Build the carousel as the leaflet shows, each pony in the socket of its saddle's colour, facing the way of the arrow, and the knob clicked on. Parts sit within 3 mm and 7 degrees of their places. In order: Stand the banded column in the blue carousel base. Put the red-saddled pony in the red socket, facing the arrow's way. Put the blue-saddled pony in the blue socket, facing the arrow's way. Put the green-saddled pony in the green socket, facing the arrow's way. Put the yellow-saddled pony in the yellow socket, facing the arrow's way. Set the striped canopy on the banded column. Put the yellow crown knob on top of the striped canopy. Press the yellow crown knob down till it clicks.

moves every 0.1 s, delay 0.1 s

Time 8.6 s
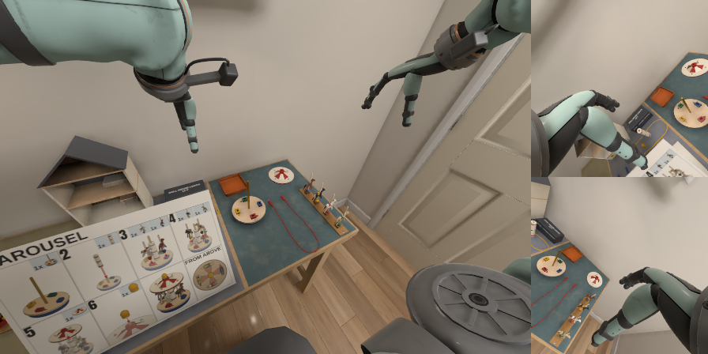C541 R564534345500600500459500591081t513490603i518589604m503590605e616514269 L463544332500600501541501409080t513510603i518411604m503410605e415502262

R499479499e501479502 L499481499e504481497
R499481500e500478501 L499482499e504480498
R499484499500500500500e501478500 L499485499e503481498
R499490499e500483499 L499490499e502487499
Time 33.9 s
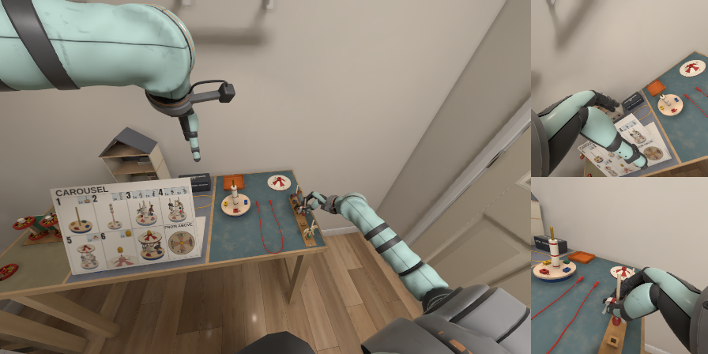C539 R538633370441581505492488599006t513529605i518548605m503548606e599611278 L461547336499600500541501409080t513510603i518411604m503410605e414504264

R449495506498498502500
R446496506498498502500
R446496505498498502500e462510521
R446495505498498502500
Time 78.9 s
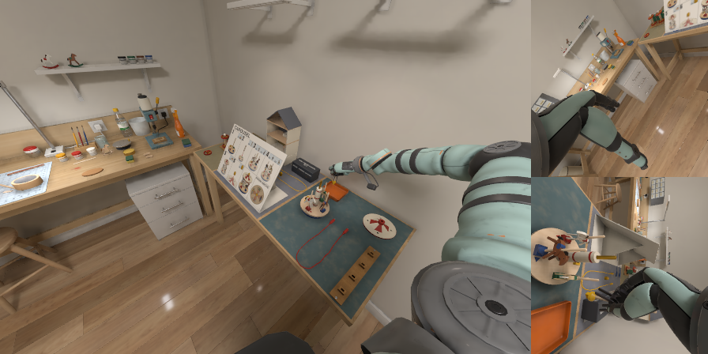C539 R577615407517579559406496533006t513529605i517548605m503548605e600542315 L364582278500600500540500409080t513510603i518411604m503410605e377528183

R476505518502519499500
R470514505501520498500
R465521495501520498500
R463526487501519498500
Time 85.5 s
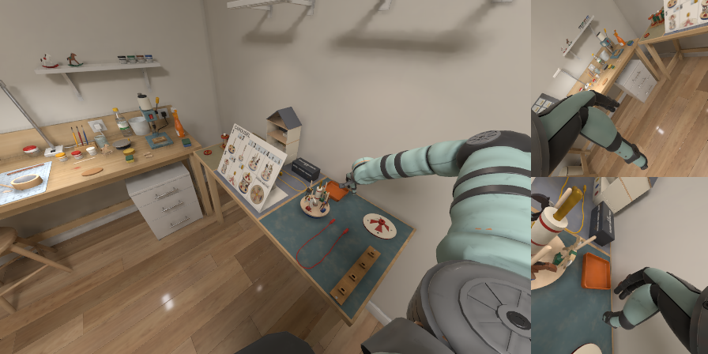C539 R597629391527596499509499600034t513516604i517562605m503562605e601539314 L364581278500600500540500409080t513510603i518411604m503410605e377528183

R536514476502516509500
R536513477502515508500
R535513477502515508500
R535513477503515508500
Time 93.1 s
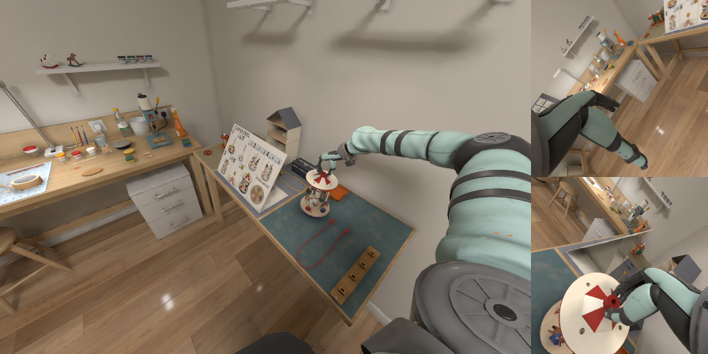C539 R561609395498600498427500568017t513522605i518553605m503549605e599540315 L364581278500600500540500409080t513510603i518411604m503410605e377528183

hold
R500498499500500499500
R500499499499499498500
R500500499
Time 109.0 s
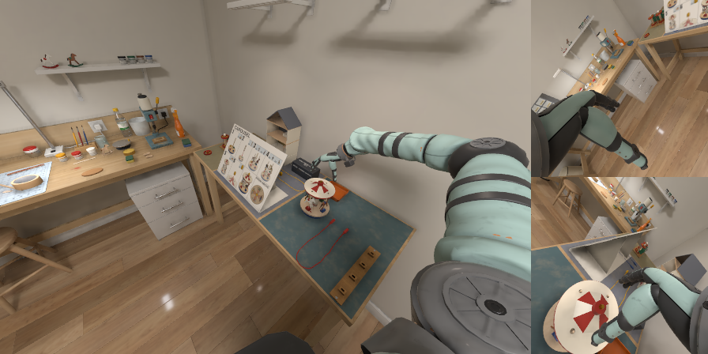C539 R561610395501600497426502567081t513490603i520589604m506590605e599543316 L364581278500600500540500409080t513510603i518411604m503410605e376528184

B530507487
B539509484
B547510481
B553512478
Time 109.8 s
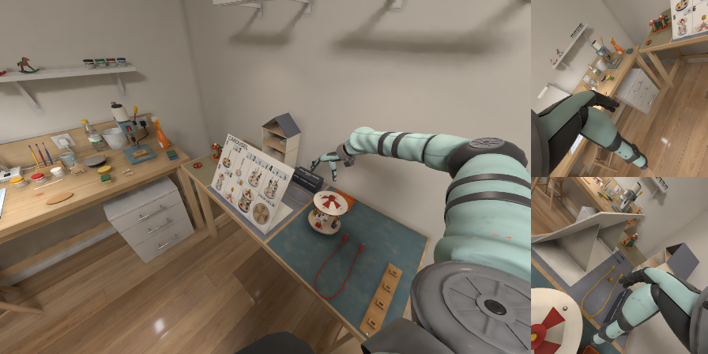C539 R561610395501600497426503567081t513490603i520589604m506590605e599543316 L364582279500600500540500409080t513510603i518411604m503410605e377528184

R501499499 B562514474
B558513476
B553511478
B547510480
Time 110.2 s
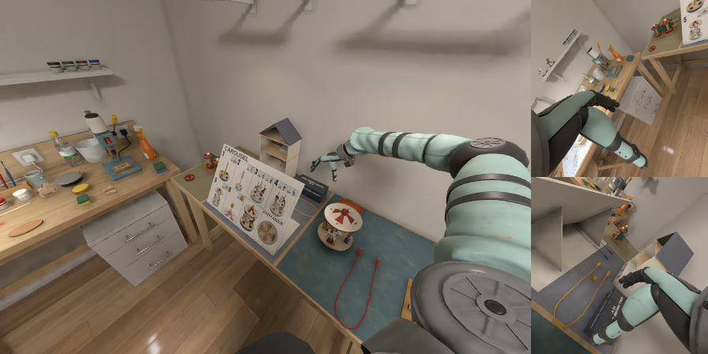C539 R562611394501600497426503567081t513490603i520589604m506590605e600543315 L364582278500600500540500409080t513510603i518411604m503410605e378528183

B539509483
B530507487
B521505492
B511502496
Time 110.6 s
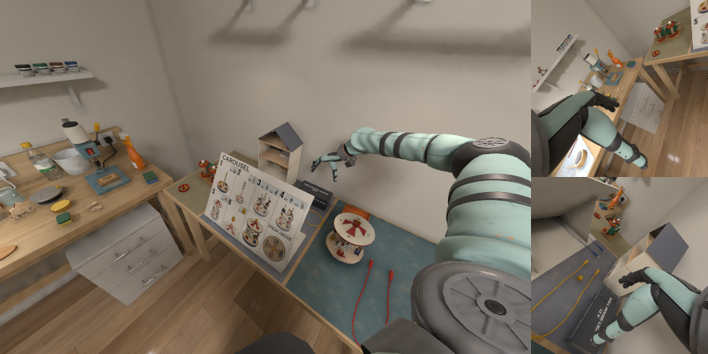C539 R562611394501600497426503567081t513490603i520589604m506590605e601542314 L365582277500600500540500409080t513510603i518411604m503410605e378528181

hold
hold
hold
hold
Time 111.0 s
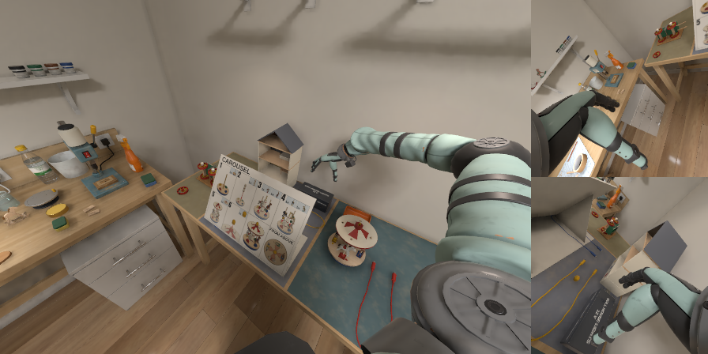C539 R561610394500600497426502567081t513490603i520589604m506590605e600543316 L364581278500600500540500409080t513510603i518411604m503410605e377528183

hold
hold
hold
hold
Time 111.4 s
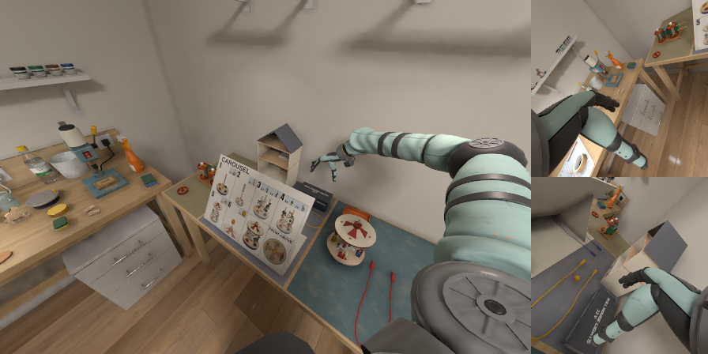C539 R561611394501600497426503567081t513490603i520589604m506590605e600543315 L364582278500600500540500409080t513510603i518411604m503410605e377528183

hold
hold
hold
hold
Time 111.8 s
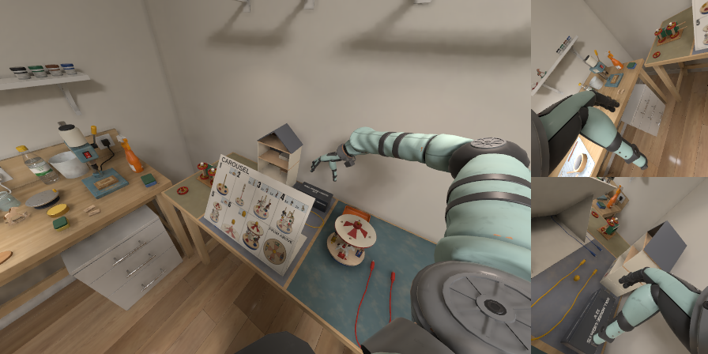C539 R561610395501600497426503567081t513490603i520589604m506590605e599543316 L364581278500600500540500409080t513510603i518411604m503410605e377528184

hold
hold
hold
hold
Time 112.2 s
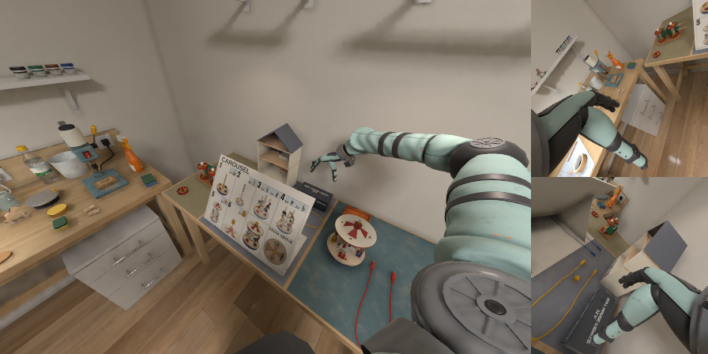C539 R561611394501600497426503567081t513490603i520589604m506590605e600543316 L364582278500600500540500409080t513510603i518411604m503410605e377528183

hold
hold
hold
hold
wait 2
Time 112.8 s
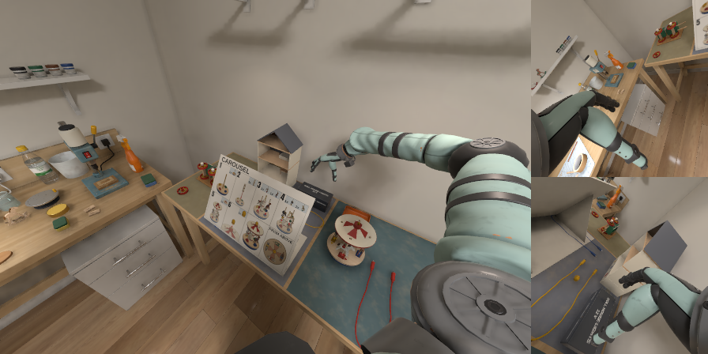C539 R561610394501600497426503567081t513490603i520589604m506590605e599543316 L364582278500600500540500409080t513510603i518411604m503410605e377528183

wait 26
R490510499t500509501i500494501m500496500
R479522499501499500500t500514501i500488501m500490500
R472530499t500516501i500486501m500488500
R467535498501499500500t500513500i500488500m500488500
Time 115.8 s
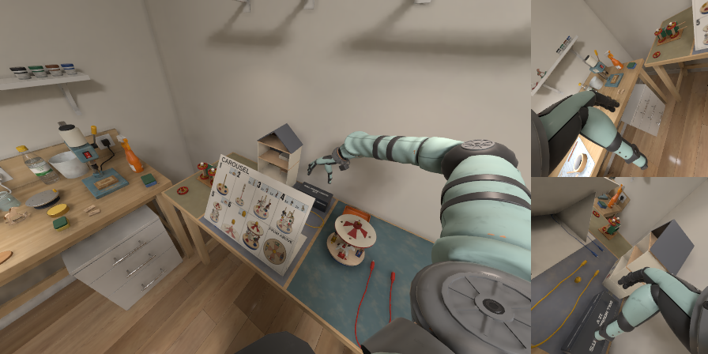C539 R557616395501600497426502567075t513497604i520583605m506586605e597545318 L364582278500600500540500409080t513510603i518411604m503410605e377528184

R465538498501499501500t500513500i500489500m500488500
R465538498501499501500t500514500i500489500m500488500
R466537498502498500500t500507500i500489500m500488500e474521514
R467535498t500505500i500493500m500488500
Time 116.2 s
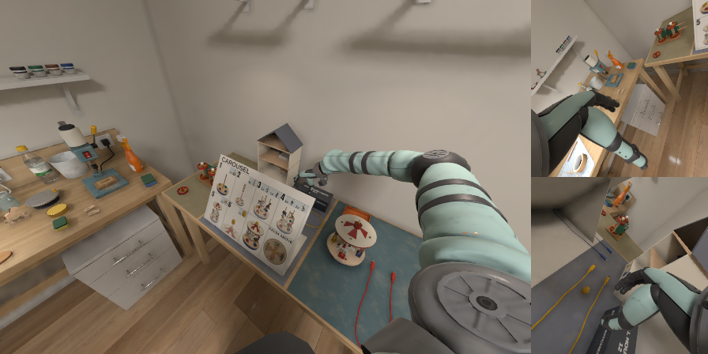C539 R541633394500600498424501566044t513513604i520568606m506571605e589555324 L364582278500600500540500409080t513510603i518411604m503410605e377528183

R473528499t500503500i500494500m500495500
R482520498501499501500m500495500
R491509498t499500500i500499500m500499500
R498501499501500500500t500503499i500497499m500496499
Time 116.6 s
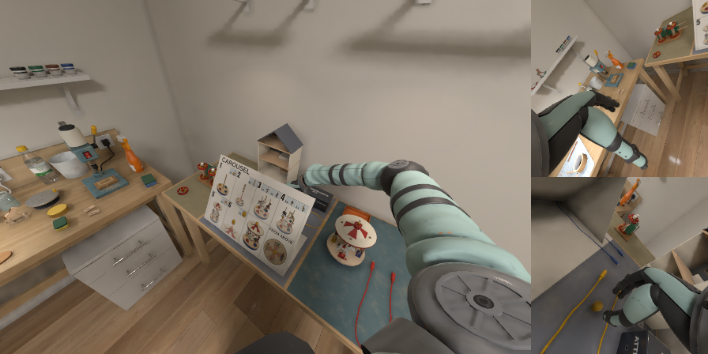C539 R530646394500600499423500564030t513518604i520560606m506561605e580563327 L364582278500600500540500409080t513510603i518411604m503410605e377528183

Rt500501500i500499500m500499500
Rt500502500i500498500m500498500
Rt500502500i500498500m500499500
Rt500501500i500501500m499500500
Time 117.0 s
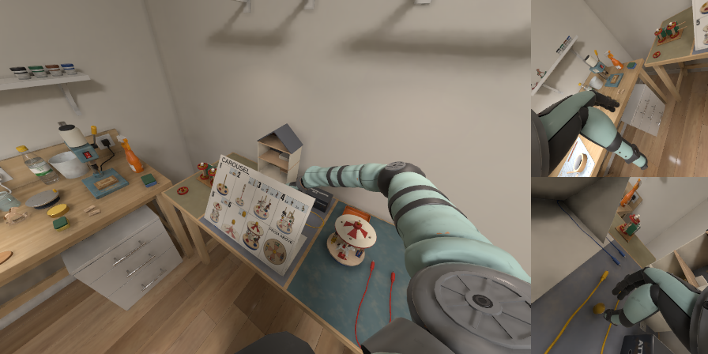C539 R529647394500600500423500564024t513521604i520557605m506558605e579564328 L364582278500600500540500409080t513510603i518411604m503410605e377528183

Ri500501500
Rt500499500m500501500
R501500499
R501507499
R501515500
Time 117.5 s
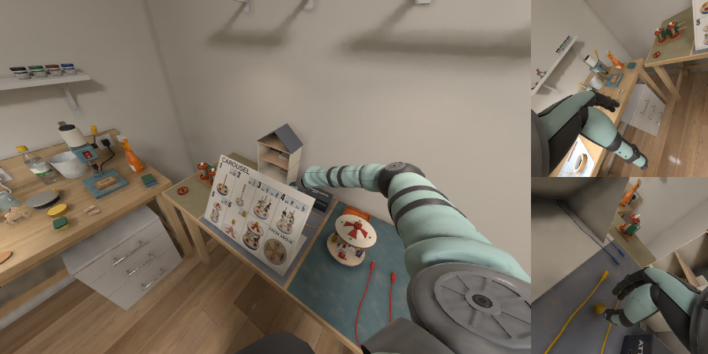C539 R529649394500600500423500564026t513520604i520558605m505559605e579565328 L364582278500600500540500409080t513510603i518411604m503410605e377528183

R501520500
R500520500
R500516499
R501512499
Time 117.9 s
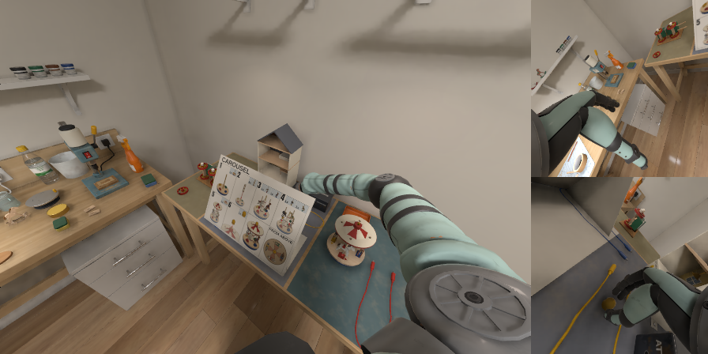C539 R529657394500600500423500564026t513520604i520558605m505559605e576572327 L364582278500600500540500409080t513510603i518411604m503410605e377528183

R501506499
R500501499
hold
Rt500502500i500497500m500497500
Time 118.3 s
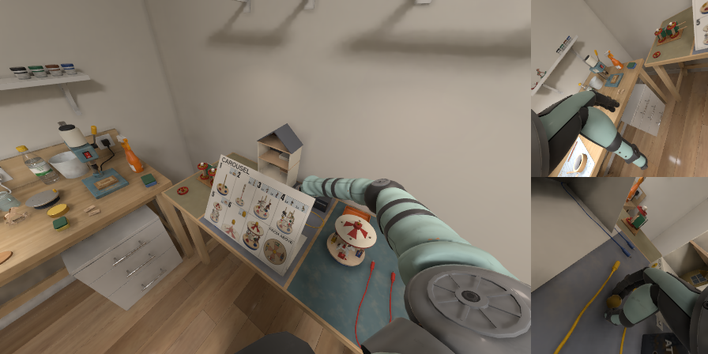C539 R529660394500600500423500564026t513520604i520558605m505559605e575576326 L364582278500600500540500409080t513510603i518411604m503410605e377528183

Rt500504500i500495500m500495500
Ri500495500m500495500
Rt500504500i500495500m500495500
Rt500503500i500495500m500495500
Rt500503500i500495500m500495500
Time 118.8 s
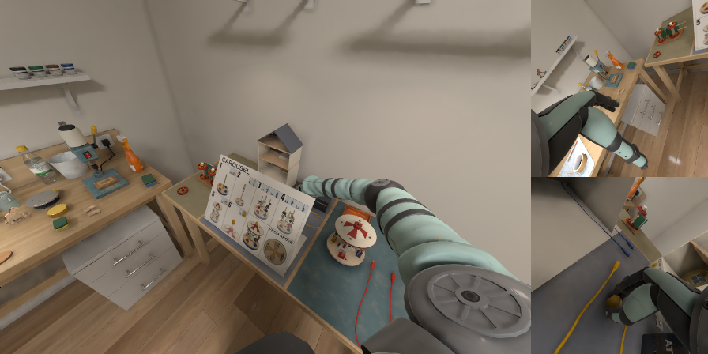C539 R529660394500600500423500564017t513524604i520553605m505554605e575576326 L364582278500600500540500409080t513510603i518411604m503410605e377528183

Rt500503500i500494500m500495500
Rt500501500i500499500m500499500
Rt500504499i500498499m500499499
hold
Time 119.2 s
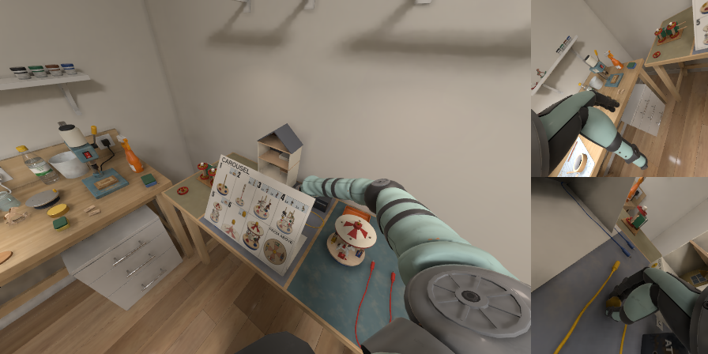C539 R529660394500600500423500564013t513524605i520549606m506550606e575576326 L364582278500600500540500409080t513510603i518411604m503410605e377528183

Rt500506499i499496499m500497499
hold
R500497499
R500492499
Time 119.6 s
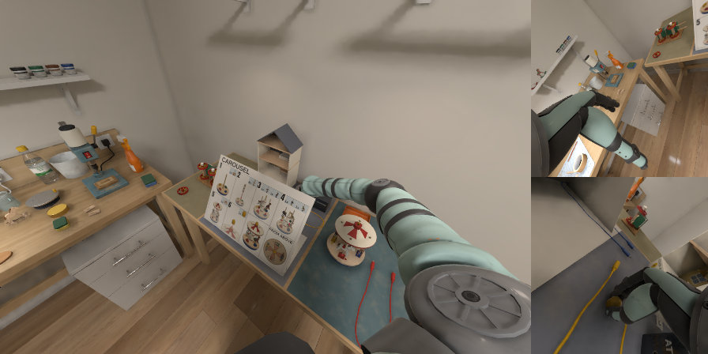C539 R529660394500600500423500564012t512525605i520549606m506550606e575575326 L364582278500600500540500409080t513510603i518411604m503410605e377528183

R501487499
R501482499
R501481499e504483503
R500488498
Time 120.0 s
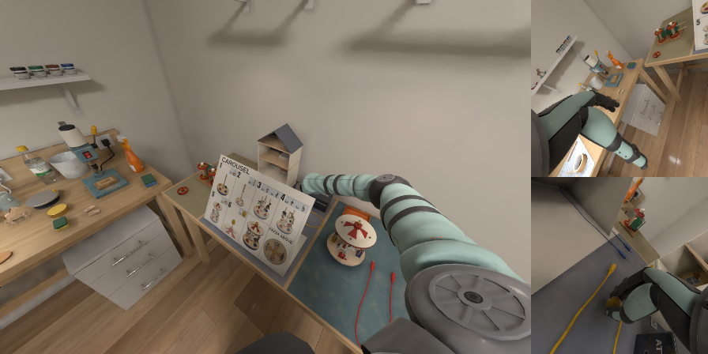C539 R529654394500600500423500564012t512525605i520549606m506550606e577569327 L364582278500600500540500409080t513510603i518411604m503410605e377528183

R500495499
hold
hold
hold
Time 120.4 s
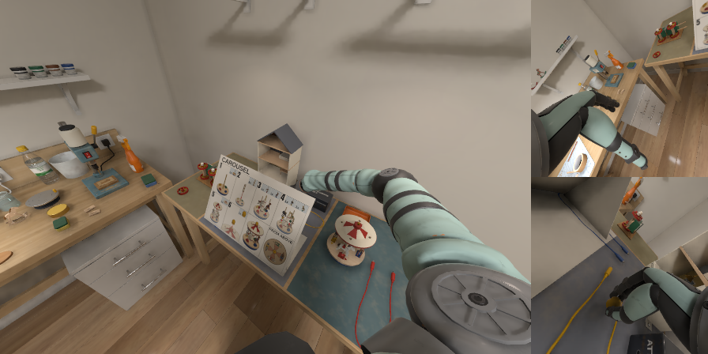C539 R529652394500600500423500564012t512525605i520549606m506550606e577568327 L364582278500600500540500409080t513510603i518411604m503410605e377528183

hold
R507486492
R514473484t502506499
R520463478500499500500
R523458474
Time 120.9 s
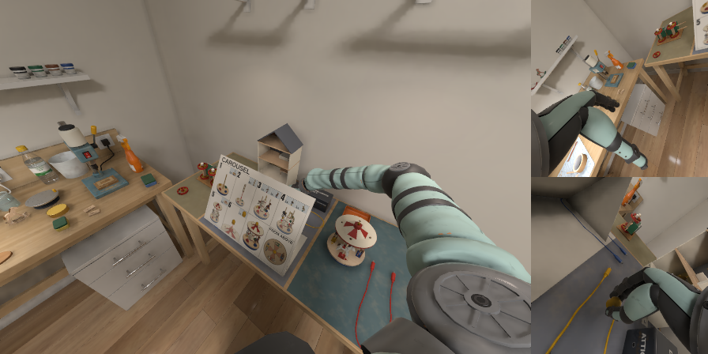C539 R532647391500600500423500564012t513525605i520549606m506550606e583562326 L364582278500600500540500409080t513510603i518411604m503410605e377528183

R524456473
R524456473500500501500e530462476 Le499501502
R524456472
R525457471
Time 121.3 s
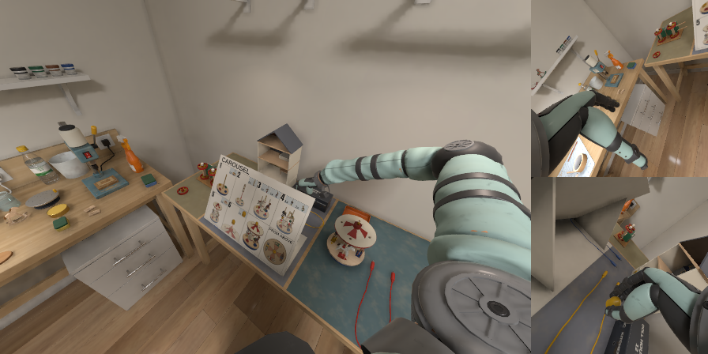C539 R542629380500600501423499563012t514525605i520549606m506550606e597543318 L364582278500600500540500409080t513510603i518411604m503410605e377528183

R528461469
R531467466500499500500
R533475463
R535483461
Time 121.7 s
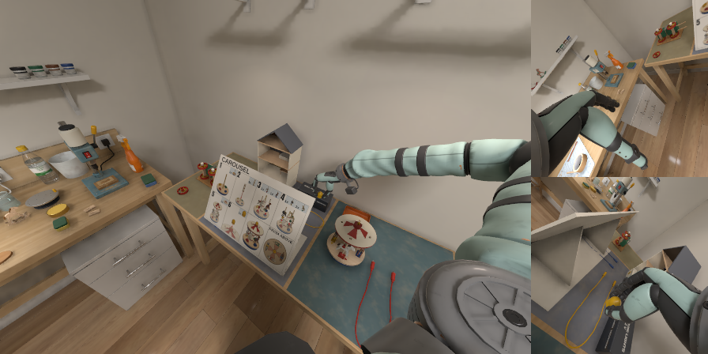C539 R554612367500600502422498563012t514525605i520549606m506550606e611533301 L364582278500600500540500409080t513510603i518411604m503410605e377528183

R537490459
R537496459
R533501463500499500500e512499458
R528505469t500506498
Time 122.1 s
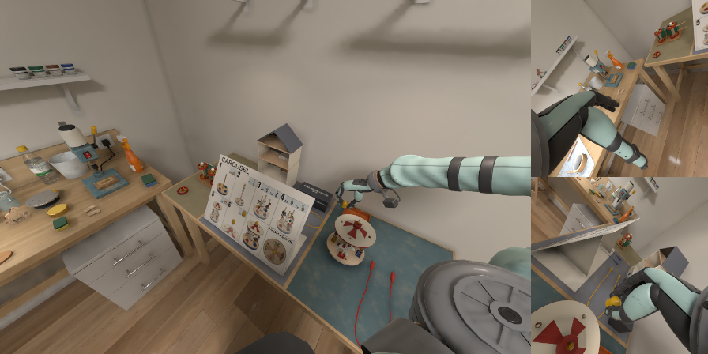C539 R572608348500600502422498563012t514525605i520549606m506550606e621530275 L364582279500600500540500409080t513510603i518411604m503410605e376528184

R518512480
R509516491
R503510497
hold
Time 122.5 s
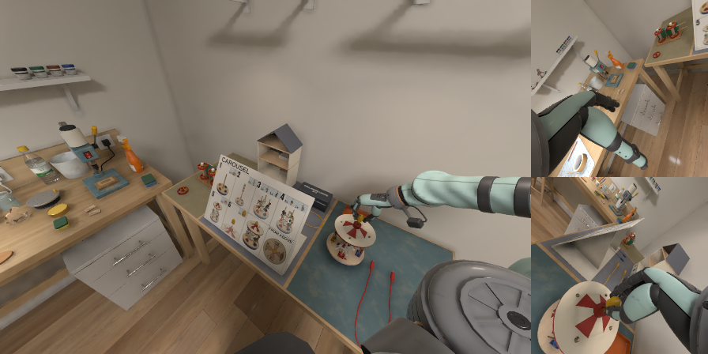C539 R578613341499600503422498562012t513525604i520549606m506550606e622530272 L364582279500600500540500409080t513510603i518411604m503410605e376528184

hold
hold
hold
R501501500500500501500
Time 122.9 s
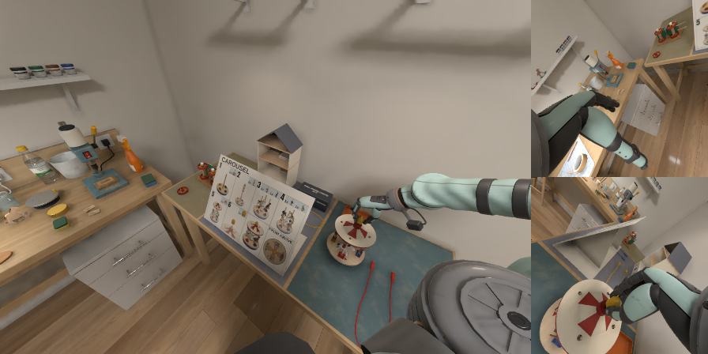C539 R578614341499600502422498562012t513525604i520549606m506550606e622530271 L364582279500600500540500409080t513510603i518411604m503410605e377528184

R501503501
R500503500
R500503499
hold
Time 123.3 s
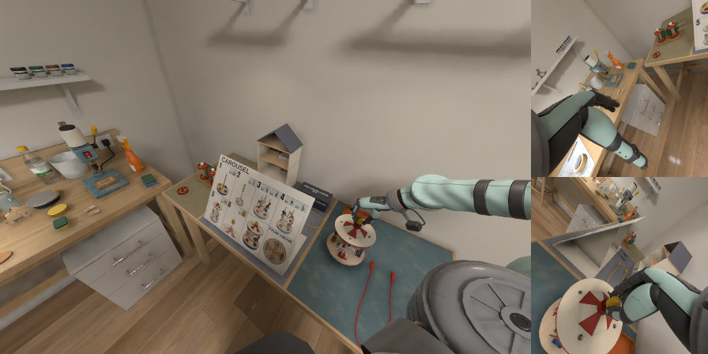C539 R579615341499600502422498562012t513525604i520549606m506550606e622531272 L364582279500600500540500409080t513510603i518411604m503410605e376528184

hold
R500499499
hold
hold
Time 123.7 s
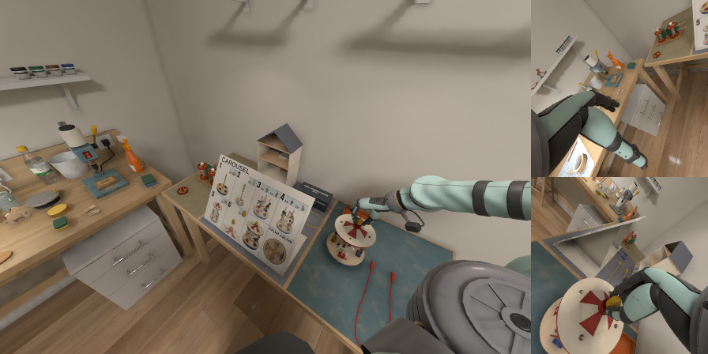C539 R579616341499600502422498562012t513525604i520549606m506550606e622531273 L364582279500600500540500409080t513510603i518411604m503410605e376528184

hold
hold
hold
R500499500
hold
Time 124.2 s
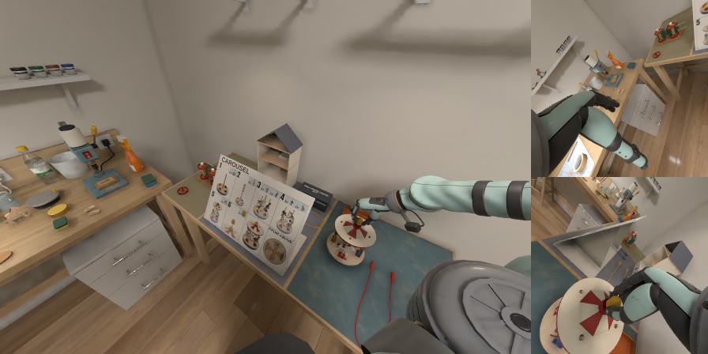C539 R578616341499600502422498562012t513525604i520549606m506550606e622531273 L364582279500600500540500409080t513510603i518411604m503410605e376528184

hold
R500500499
R500501499
hold
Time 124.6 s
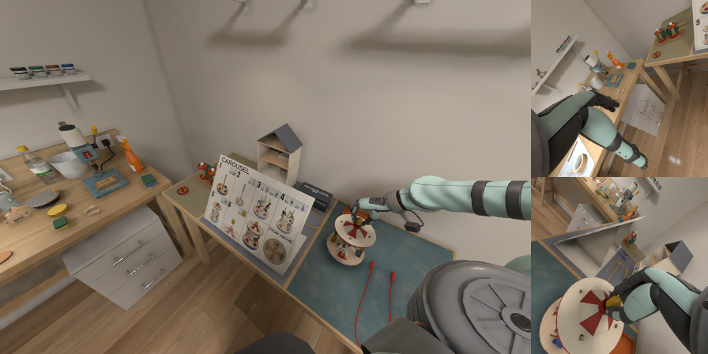C539 R578617341499600502422498562012t513525604i520549606m506550606e622531273 L364582279500600500540500409080t513510603i518411604m503410605e376528184

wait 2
Rt500503500i500499500m500499500
Rt500501500i500499500m500499500
Rt500499500i500501500m500501500
Rt500498500i500502500m500502500
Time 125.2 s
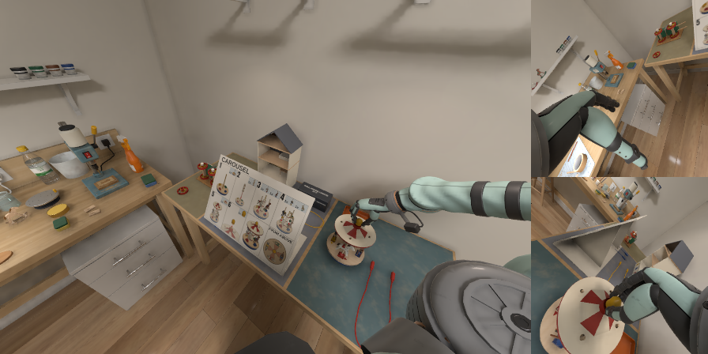C539 R578617341499600502422498562013t513524605i520550606m506550606e622531273 L364582279500600500540500409080t513510603i518411604m503410605e376528184

Rt500498500i500503500m500503500
Rt500497500i500503500m500504500
Rt500497500i500504500
Rt500499500i500505500m500504500
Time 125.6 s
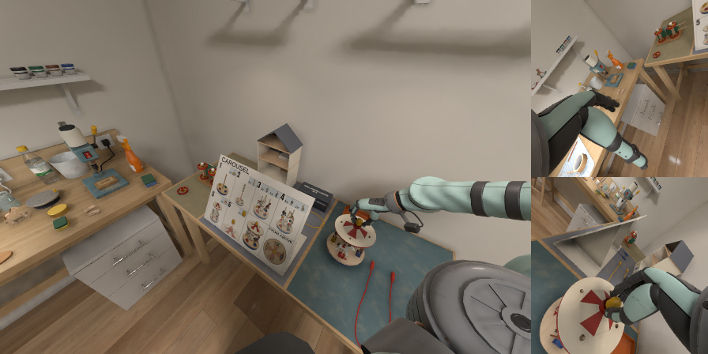C539 R578617341499600502422498562019t513521605i520552606m506553606e622531273 L364582279500600500540500409080t513510603i518411604m503410605e376528184

Rt500501500
Rt500502500
R500495499i500500499
R500489499499500500500
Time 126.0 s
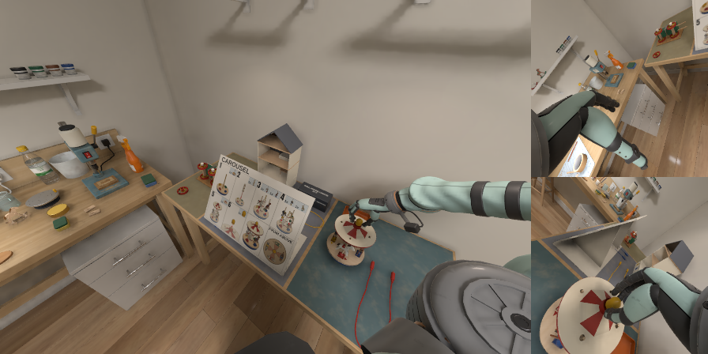C539 R578617341499600502422498562022t513521605i520557606m506556606e622531273 L364582279500600500540500409080t513510603i518411604m503410605e376528184

R501486499
R501487498499500499500
R501490498498500499500
hold
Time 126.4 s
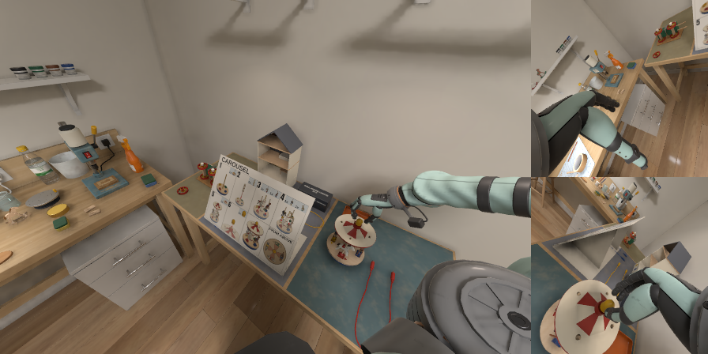C539 R579612341500600500422499562021t513522605i520556605m506556606e622530271 L364582279500600500540500409080t513510603i518411604m503410605e376528184

hold
hold
Rt500506499i500496500m500494499
hold
Rt500506500i500496500m500494500
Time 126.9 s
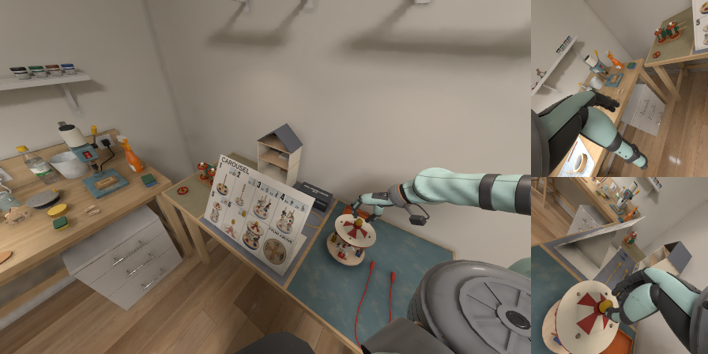C539 R579611341500600499422500562017t513525604i520554605m506554605e622530271 L364582279500600500540500409080t513510603i518411604m503410605e376528184

Ri500495500m500495500
Rt500503500m500495500
Rt500504500i500495500m500494500
Rt500505500i500495500m500495500
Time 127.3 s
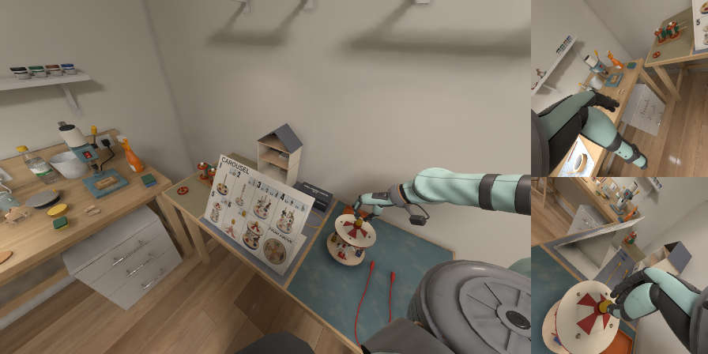C539 R579611341500600499422500562008t513529605i520550605m506548605e622530271 L364582279500600500540500409080t513510603i518411604m503410605e376528184

Ri500495500m500495500
Rt500505500i500495500
Rt500505499i499497499m499497499
Rt502521491i497490496m498490494
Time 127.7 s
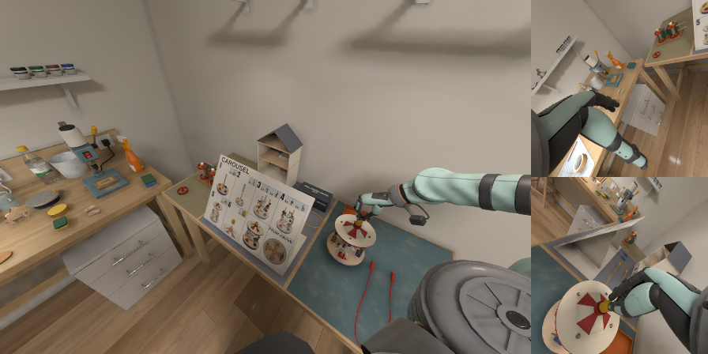C539 R579611341500600499422500562000t513534605i520544606m506542606e622530271 L364582279500600500540500409080t513510603i518411604m503410605e376528184

Rt505536477i495482490m497482488
Rt504530482i496485492m498485490
Rt502521489i497489495m498490494
Rt501510494i499494497m499495497
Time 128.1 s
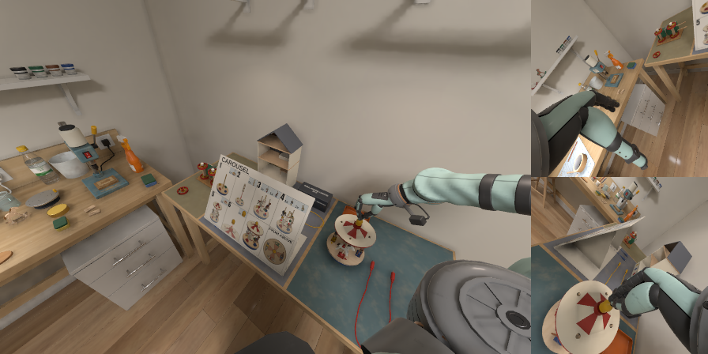C539 R579611341500600499422500562000t513540603i519542605m505540604e622530271 L364582279500600500540500409080t513510603i518411604m503410605e376528184

R500500499t500502498i500498499m499499499
R500503499t499497500i502500500m499501501
R500505499
R500505499m500500501
